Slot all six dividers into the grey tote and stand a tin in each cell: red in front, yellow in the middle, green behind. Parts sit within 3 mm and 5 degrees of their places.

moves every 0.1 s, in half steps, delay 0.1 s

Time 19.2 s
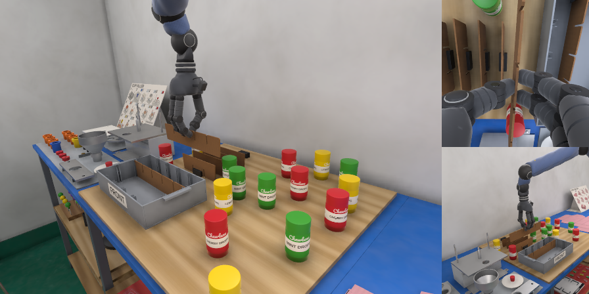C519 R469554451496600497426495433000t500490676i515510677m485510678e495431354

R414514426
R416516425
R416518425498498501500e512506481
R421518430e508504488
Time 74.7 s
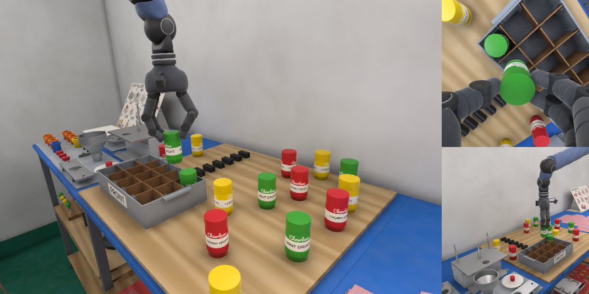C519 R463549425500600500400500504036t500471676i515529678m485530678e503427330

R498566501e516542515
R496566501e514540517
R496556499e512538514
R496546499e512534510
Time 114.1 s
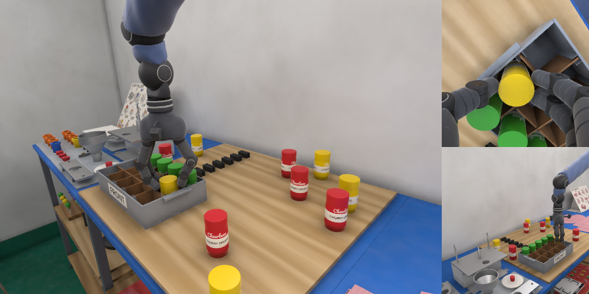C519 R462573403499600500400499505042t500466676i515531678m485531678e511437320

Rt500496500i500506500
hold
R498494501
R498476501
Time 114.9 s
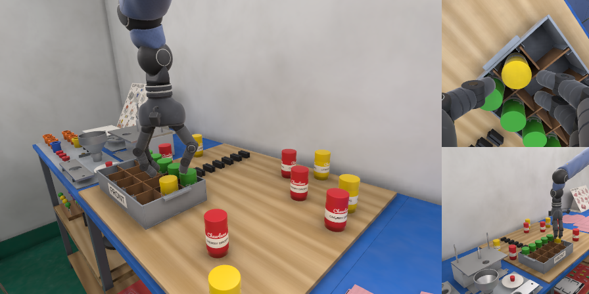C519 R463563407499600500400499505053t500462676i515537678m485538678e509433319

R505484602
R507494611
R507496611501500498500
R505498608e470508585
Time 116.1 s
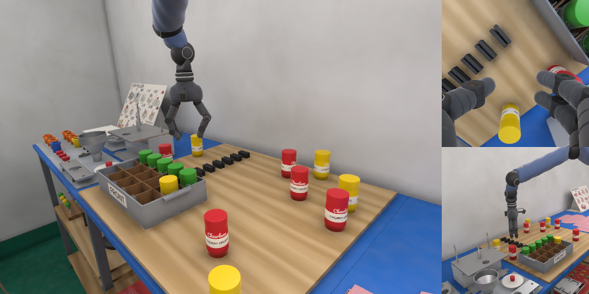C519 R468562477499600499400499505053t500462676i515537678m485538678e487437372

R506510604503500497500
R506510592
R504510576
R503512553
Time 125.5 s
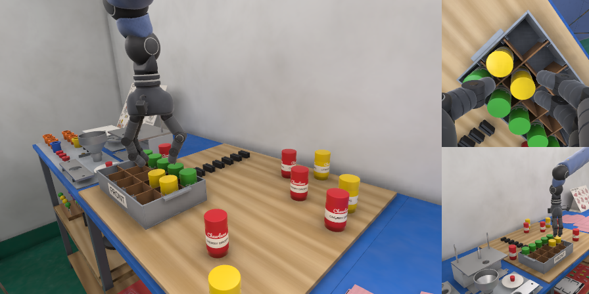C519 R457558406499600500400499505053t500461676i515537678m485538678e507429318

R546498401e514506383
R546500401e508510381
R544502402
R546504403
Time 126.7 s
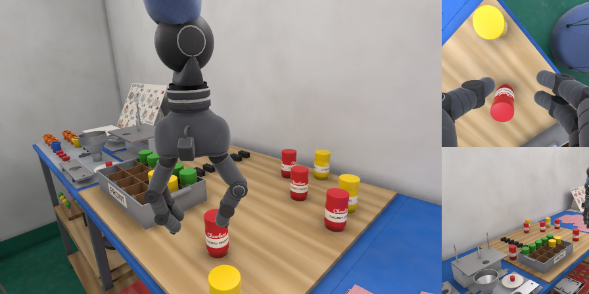C519 R488561343499600501400499504053t500461676i515537678m485538678e503445237

R531514430e470542424
R523512452
R516510469
R506504487
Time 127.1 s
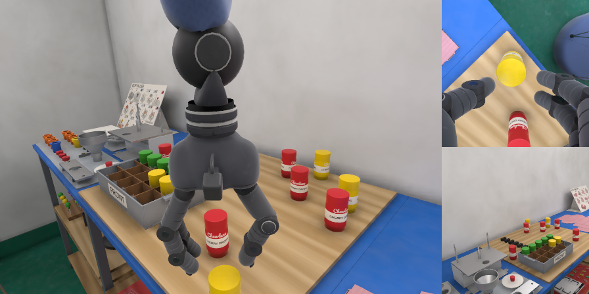C519 R496565324499600501400499504053t500461676i515537678m485538678e497454220

hold
hold
hold
hold
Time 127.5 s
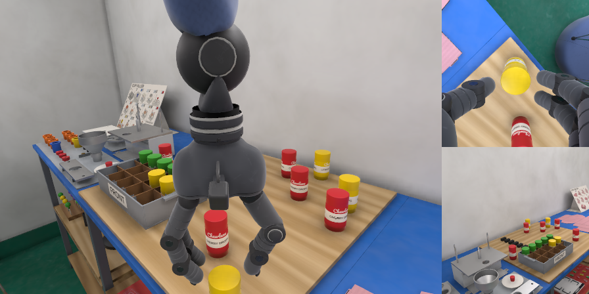C519 R498566323500600500400500505053t500461676i515537678m485538678e496455218

R498500501
R498504501
R499506502
R500508500
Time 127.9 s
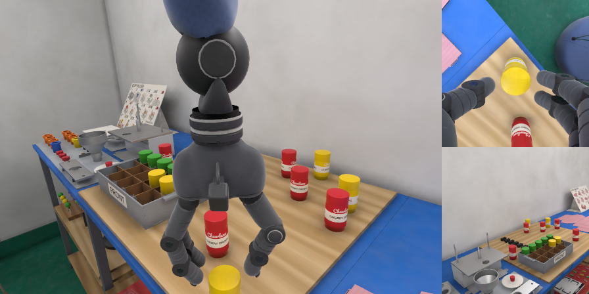C519 R498567323500600500400500505053t500461676i515537678m485538678e497455219

R498508499
R496508501
R496508501
R498508501
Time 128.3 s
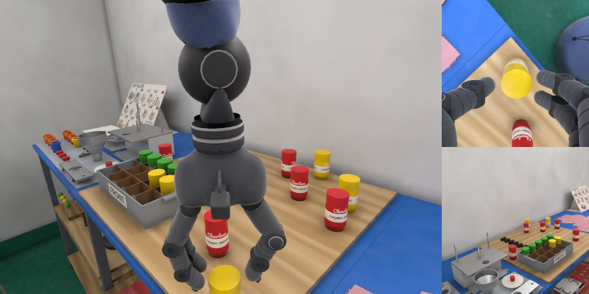C519 R498569323500600500400500505053t500461676i515537678m485538678e497456219

R498508501t500505500i500495500m500495500
R498508499
R498506499t500505500i500495500m500495500
R496506501t500505500i500495500m500495500
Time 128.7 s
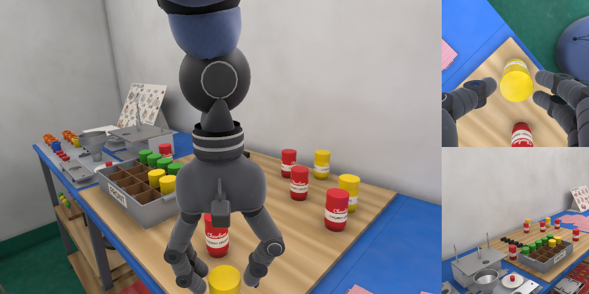C519 R498572323500600500400500505047t500465676i515534678m485534678e498457219

R496506501t500505500i500495500m500495500
Rt500505500i500495500m500495500
Rt500499500i500499500m500495500
Rt500504499i500497499m500497499
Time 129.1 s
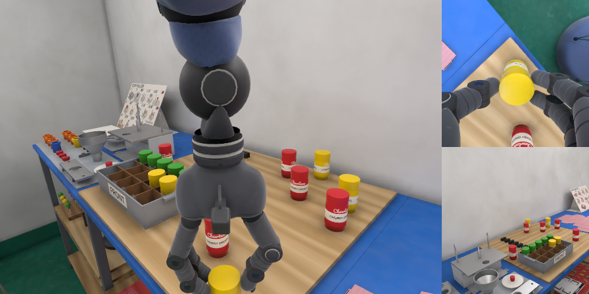C519 R498573323500600500400500505039t500469677i515530678m485530678e498458220

Rt500510497i500493498m500494498
R496494505t500512497m500494498
R489482517e503486509
R480470534i500493498m500493498e509472526
R468458559i500492498m500492498e519460554
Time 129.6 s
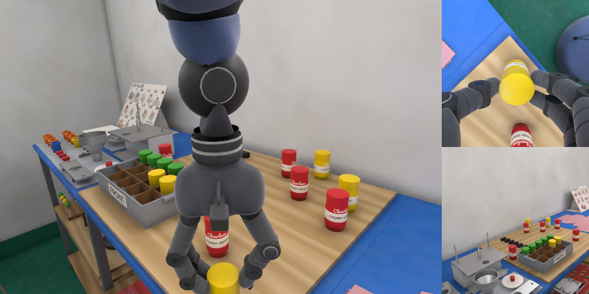C519 R497572324500600500400500504037t500470676i515529678m485529678e499456221

R455454580t500511497i500491498e526450579
R450454589t500512496i500490497m500490497e527448592
R450458591t500514496i500489497m500489497e524452593
R449460593e521454598
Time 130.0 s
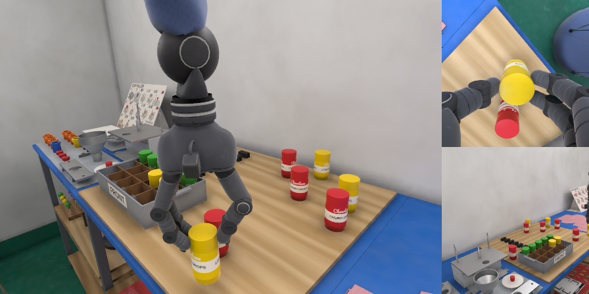C519 R489564339500600499400500505036t500470676i515529678m485529678e504445239

R448462591e515456596
R448464591e511462597
R449464593e508464598
R449466595e503466601
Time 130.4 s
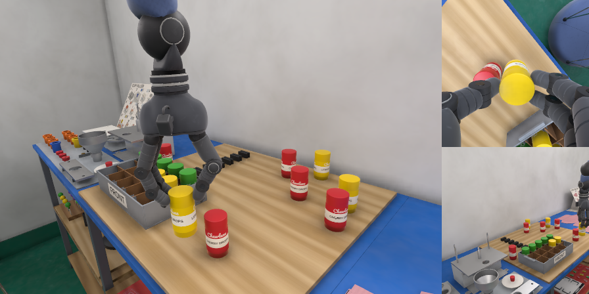C519 R478556359500600499400500505036t500470676i515529678m485529678e508433263

R447468595e499470600
R447470593e496474597
R447470595e492476598
R447472595e488480597
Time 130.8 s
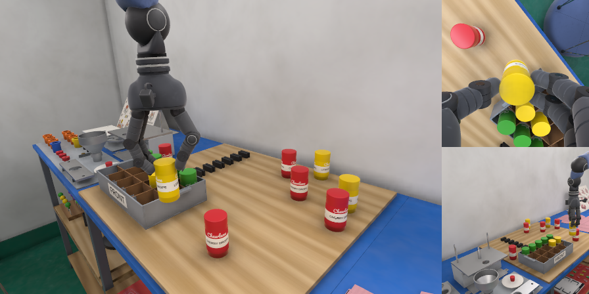C519 R467550380500600499400500505036t500470676i515529678m485529678e507425287

R447474593e486484596
R447478593e482486595
R447482595e480488596
R447486595e475494599
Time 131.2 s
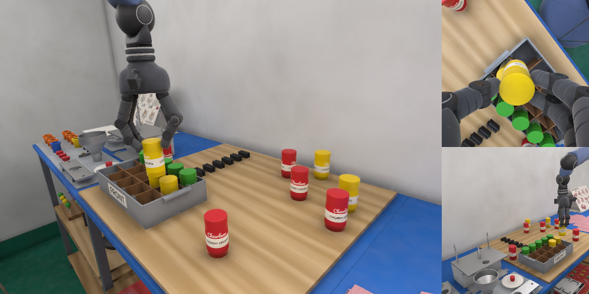C519 R456545400500600499400500505036t500470676i515529678m485529678e503419311

R447490593e476498593
R453500582e479506584
R462510566e483512570
R475520543e492518548
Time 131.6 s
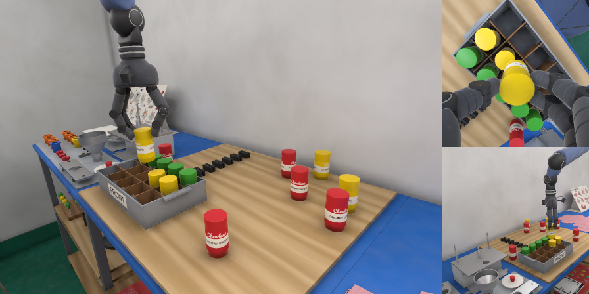C519 R446543418500600499400500505036t500470676i515529678m485529678e497418333

R487522521e501520525
R496512507502500499500e505516510
Re504508499
R496496499
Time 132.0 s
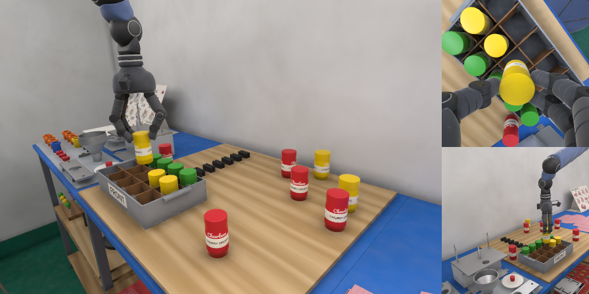C519 R442548426500600499400500505036t500470676i515529678m485529678e496421340

R496496501
hold
hold
R498508499
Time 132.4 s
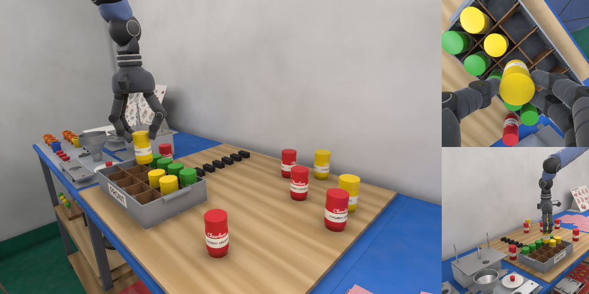C519 R442547426500600500400500504036t500470676i515529678m485529678e496421340

R500524500499500502500
R500546500
R498562499
R496566499e516546522
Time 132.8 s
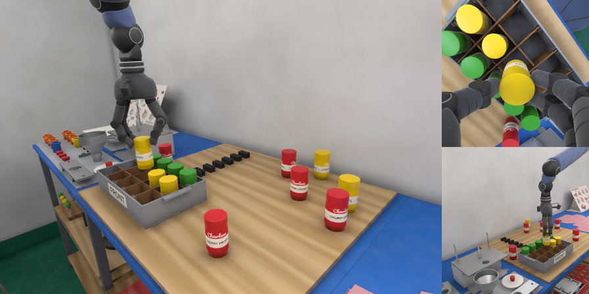C519 R442553426499600500400499505036t500470676i515529678m485529678e498425342

R496560501e513540520
R496550501e510534516
R498542499e511534512
R498530499e510526507
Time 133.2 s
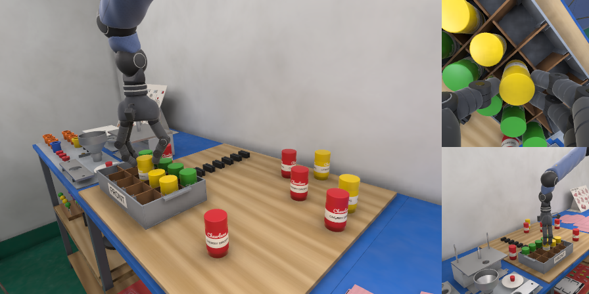C519 R442567426499600500400499505036t500470676i515529678m485529678e500434347

R498522501e507518506
R498512501
hold
hold
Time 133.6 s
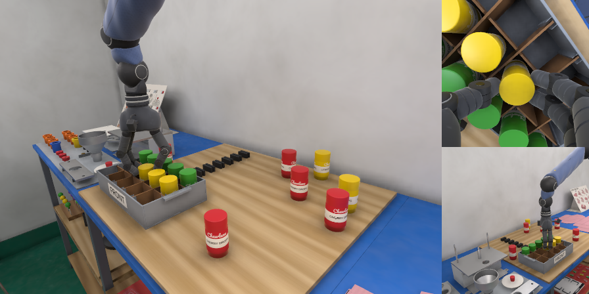C519 R442573426499600500400499505036t500470676i515529678m485529678e501437349

Rt500513496m500490497
R498500499t500506498i500495499m500495499
Rt500499500i500501500m500501500
Rt500498500i500502500m500502500
Rt500497500i500503500m500503500
Rt500497500i500504500m500504500
R496500501t500493500i500507500m500507500
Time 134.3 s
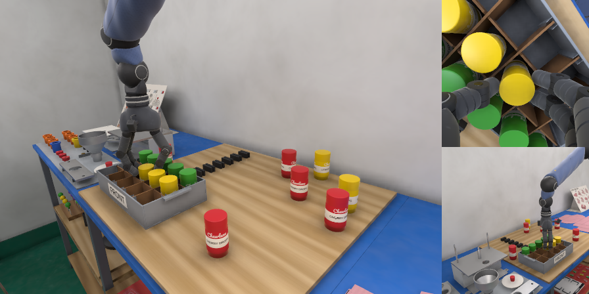C519 R442573426499600500400499505041t500468676i515531678m485531678e501438349

Ri500505500
Rt500496500m500504500
Ri500501500m500501500
R498486499
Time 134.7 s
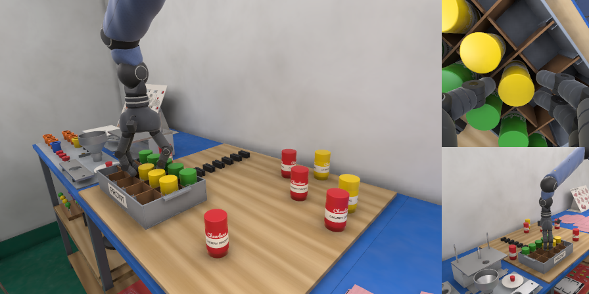C519 R442573426499600500400499505053t500461676i515537678m485537678e501438349

R498464501
R508440502
R522420504e493452460
R548426506e497456453
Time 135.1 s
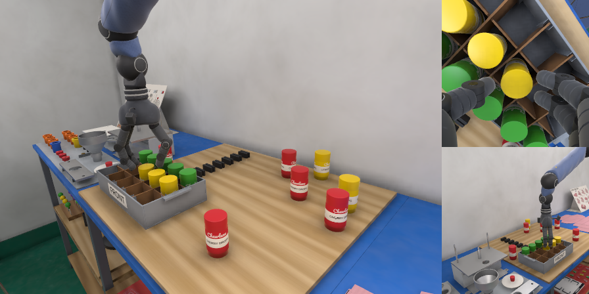C519 R443566426499600500400499505053t500461676i515537678m485538678e501433346

R579450509500502500500e506476452
R598472513e513494456
R605484513498502499500e515502465
R605490513498502499500e512506474
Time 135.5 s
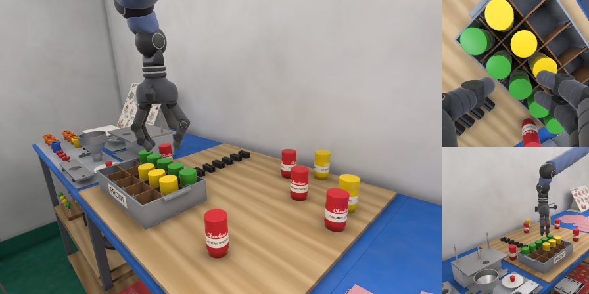C519 R459555428499600500400499505053t500461676i515537678m485538678e501427335

R604494515501502498500e511508478
R605498513501502498500e511512484
R605500513501502498500e509512490
R603504512e507512496
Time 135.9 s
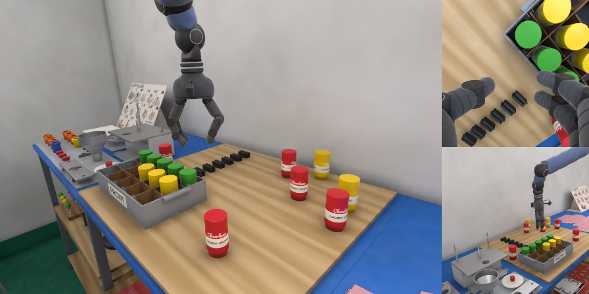C519 R482554431498600500400498506054t500461676i515537678m485538678e504428330

R605506513501504496500
R603506512
R603506512
R605508513501502498500e502518520
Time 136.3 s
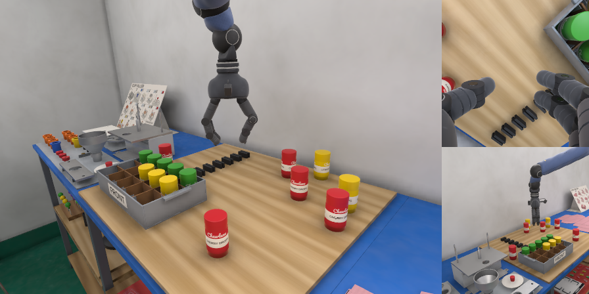C519 R506555433498600500400498509054t500461676i515537678m485538678e505431330

R605510513
R602510514501502496500
R602512514
R603512512499502496500
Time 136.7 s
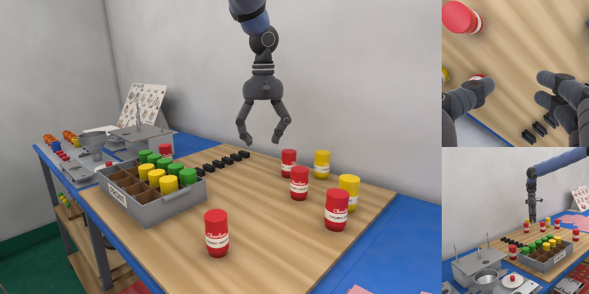C519 R529558436498600500400498510054t500461676i515537678m485538678e506435334

R603514512e496534547
R600514513501502496500e502548549
R600514513501504496500e503562551
R593518511e499564558
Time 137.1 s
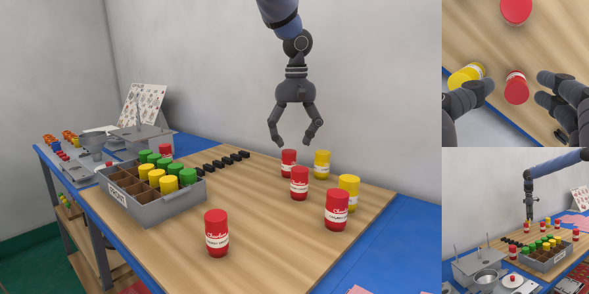C519 R553561439499600500401499511054t500461676i515537678m485538678e506442342

R578518511
R559512511
R539510508
R519506506
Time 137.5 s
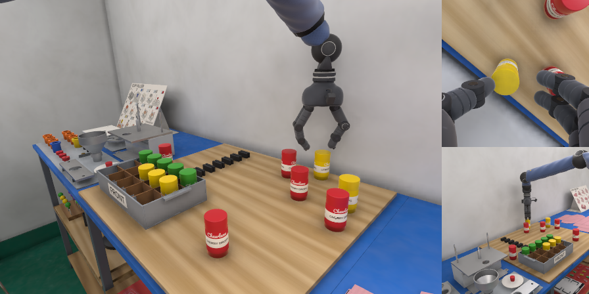C519 R571565441499600500401499512054t500461676i515537678m485538678e505453353

R506502502501502498500
R498498501
hold
hold
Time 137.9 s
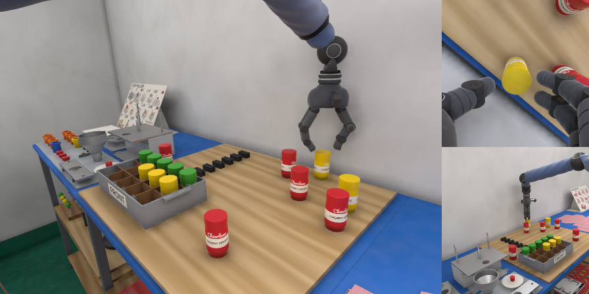C519 R574567441499600500401499513054t500461676i515537678m485538678e504455356

hold
hold
R496502501
R496506499
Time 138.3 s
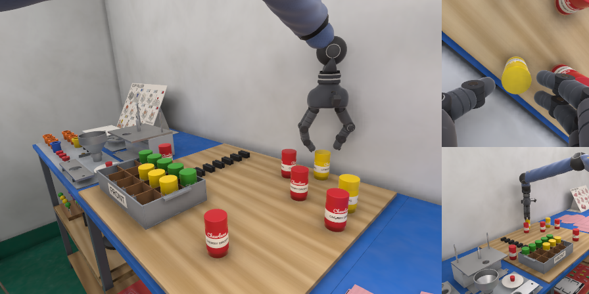C519 R574567441499600500401499513054t500461676i515537678m485538678e504455356

R498508499
R498508499
R496508501
R496508501
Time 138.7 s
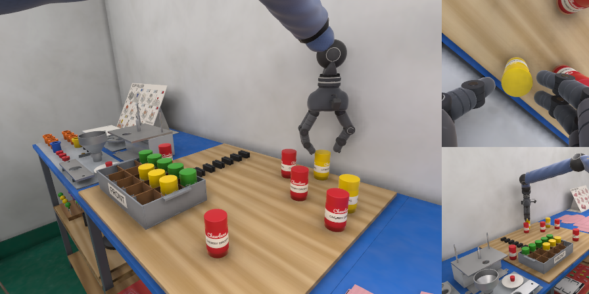C519 R574569441499600500401499513054t500461676i515537678m485538678e505457356

R496508499
R496508499t500501500i500499500m500499500
R496508499t500505500i500495500m500495500
R496508499
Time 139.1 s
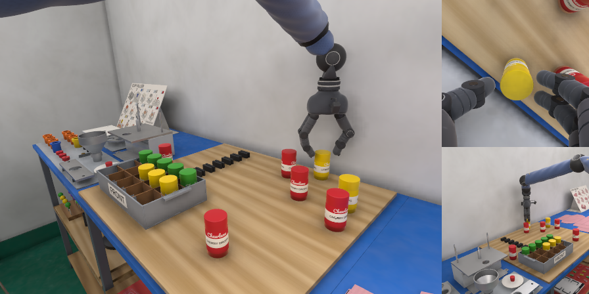C519 R574572441499600500401499513053t500462676i515537678m485537678e505458356

R496506499t500505500i500495500m500495500
R498504499t500505500i500495500m500495500
R498502499t500505500i500495500m500495500
Rt500505500i500495500m500495500
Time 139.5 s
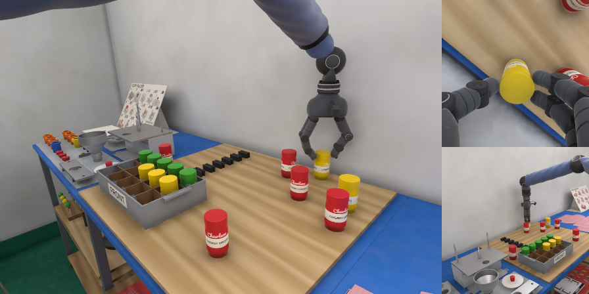C519 R574574441499600500401499513040t500468676i515531678m485531678e505459356

Rt500501500i500499500m500499500
Rt500505499i500496499m500496499
Rt500511497i500492498m500492498
R496484501t500514496i500489497m500489497
R496460501
R494428500t500514496i500488497m500488497
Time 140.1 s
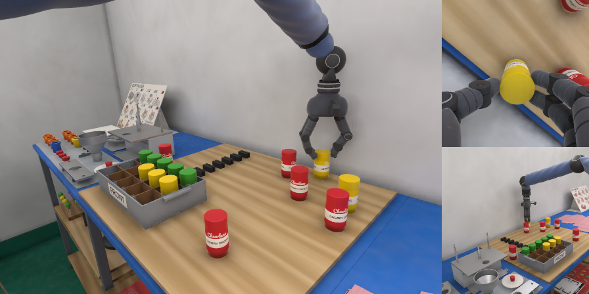C519 R574572442499600500401499513036t500470677i515529678m485529678e505459356

R488402498
R463404497
R430424496500498500500e493440473
R405446497
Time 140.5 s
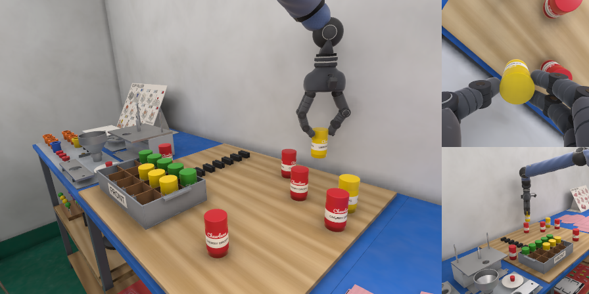C519 R569553441500600501401500513036t500470677i515529678m485529678e503448353

R394460498
R392472499498498501500
R390478498
R385482499499498504500e499478475
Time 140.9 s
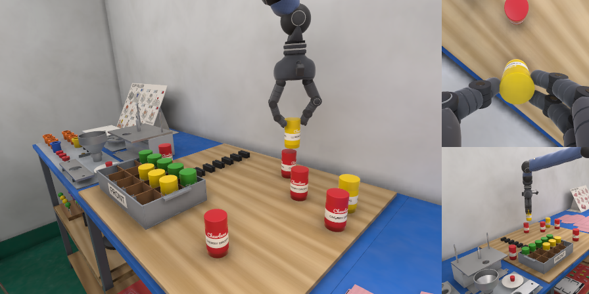C519 R547546441501600500401501511036t500470677i515529678m485529678e504436341

R388484498e499480477
R386488497499498502500
R387490500499496502500
R387490500
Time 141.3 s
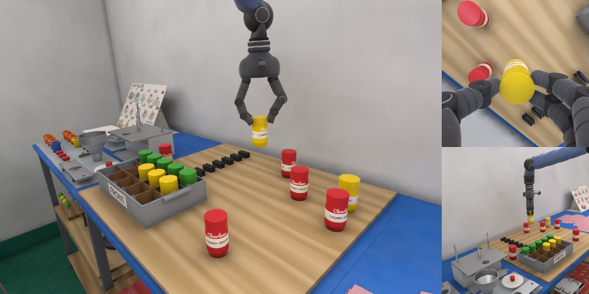C519 R523543440501600500401501510036t500470677i515529678m485529678e503430334

R385492499e497492497
R385494499499498504500e495492503
R385494499e495496509
R387498500499498502500e497500511
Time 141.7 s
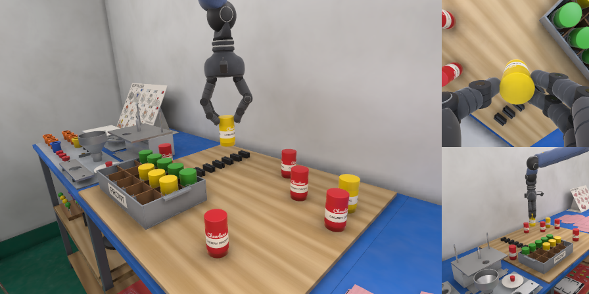C519 R498541439501600500400500508036t500470677i515529678m485529678e502427332

R388498498e495500517
R386498497499498502500e492500521
R385500499e491500524
R387502500499498502500e489502530
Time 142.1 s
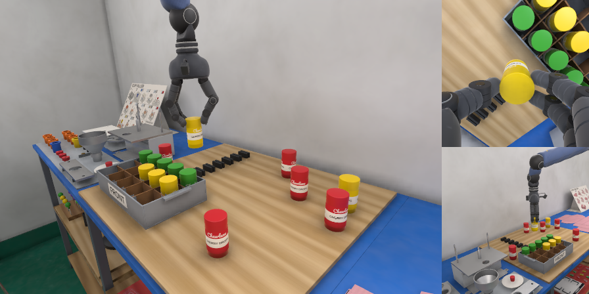C519 R474542438501600501400501507036t500470677i515529678m485529678e500425335

R387502500e490504534
R388506498499498502500e489506538
R388508498499496502500e485506543
R396510498e483508543
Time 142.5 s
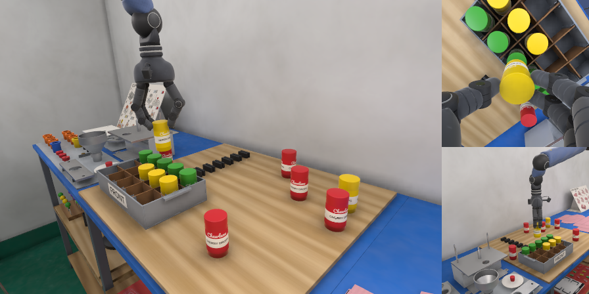C519 R450543438501600500400501506036t500470677i515529678m485529678e497424343

R411512498e486510540
R431514500e490512533
R456516499499498502500
R475512499
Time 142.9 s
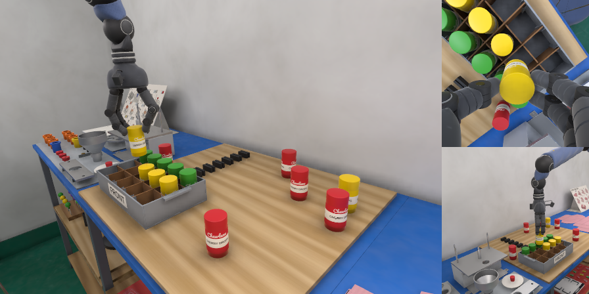C519 R433546438500600500400500505036t500470677i515529678m485529678e493425352

R489504501
hold
hold
R498500499
R498514499
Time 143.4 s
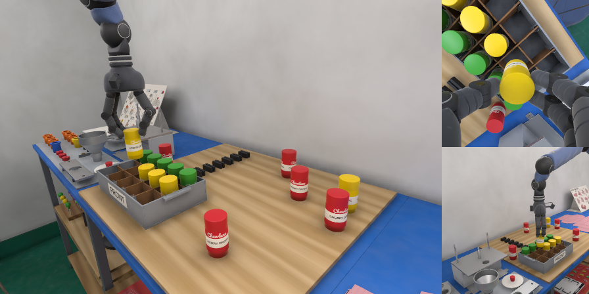C519 R432547437500600500400500504036t500470677i515529678m485529678e493426354

R498532499
R498552499
R498564499
R498564501e508542521
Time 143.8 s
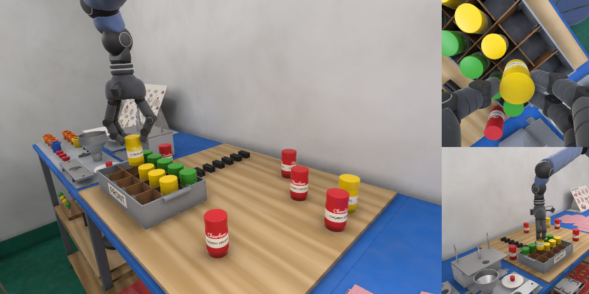C519 R432554437500600500400500504036t500470677i515529678m485529678e494431356

R496556501500500500500e507536519
R496546499e506534514
R496538499e507530511
R498526499
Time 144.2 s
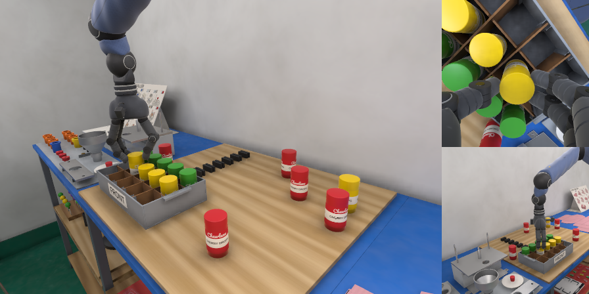C519 R432568437499600500400499504036t500470677i515529678m485529678e496439360

R498518501
hold
hold
hold
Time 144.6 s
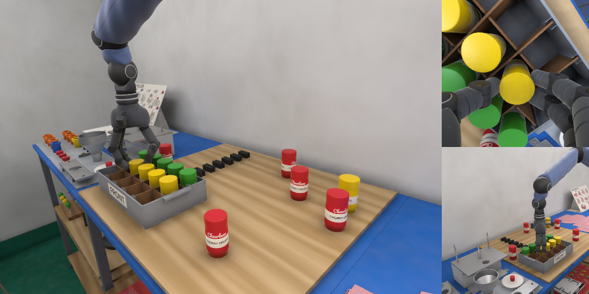C519 R432572437499600500400499504036t500470677i515529678m485529678e496443362

R498500499t500511497i500491498m500492498
Rt500504499i500497499m500497499
R498500501t500499500i500501500m500501500
R498502501t500498500i500502500m500502500
Rt500497500i500503500m500503500
Rt500496500i500504500m500504500
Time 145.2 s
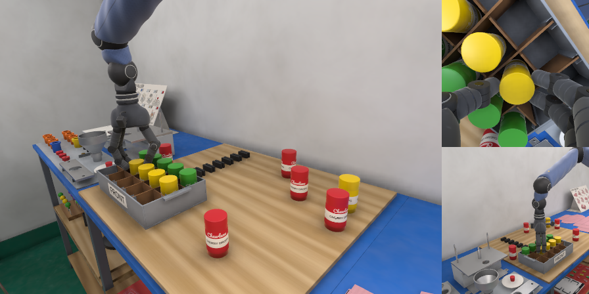C519 R432572437499600500400499504039t500468677i515531678m485530678e497443362

Rt500492500i500507500m500507500
Rt500494500
Rt500497500i500503500
R498494499
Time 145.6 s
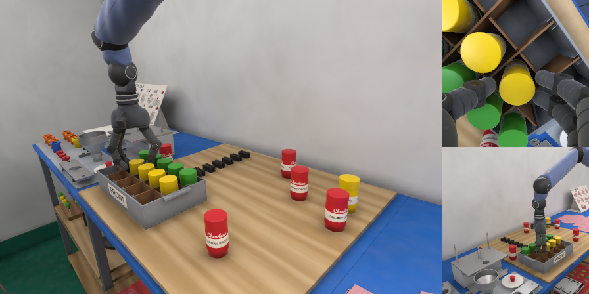C519 R432573437499600500400499504052t500462677i515537678m485536678e497443362

R498474501
R502454501
R521442492
R548444485e512464445
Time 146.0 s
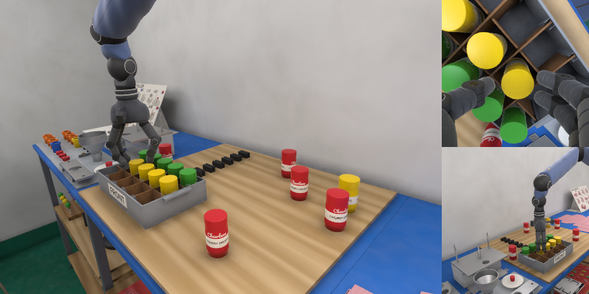C519 R432569437500600500400500504054t500461677i515537678m485538678e496440360

R576458477e523474432
R594478472e530490428
R601490470e533498426
R600494472e527500431
